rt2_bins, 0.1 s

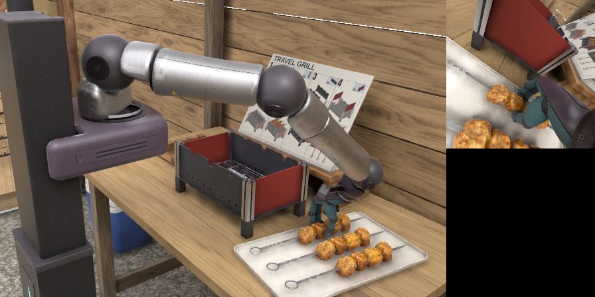R 549 -197 27, 0 0 -100, 17 99 0, 21, tips 15 23 124, 23 65 125, 6 54 125, -9 40 58, -21 40 52. Base. Camera -339 -896 686, 57 73 -37, 79 -61 2

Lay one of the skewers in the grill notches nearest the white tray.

0 127 129 145 128 128 128 238 128 128 128 128 128 128 128 128 128 128 128 128 128 128 128 128 128 128
